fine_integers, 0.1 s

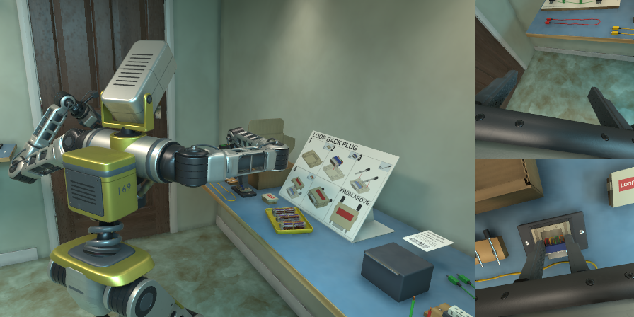R 522 -138 42, 15 -10 -98, -58 -81 0, 31. L 323 414 244, 80 -10 -59, -39 -83 -39, 110. Camera -662 -728 536, 85 44 -28, 47 -88 3
52184,-13826,4182,29318,-9399,2632,3131,32344,41383,24439,-25273,8265,-13240,11000

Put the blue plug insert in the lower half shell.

52307,-13573,4182,29320,-9393,2622,2470,32333,41388,24432,-25275,8261,-13240,11000
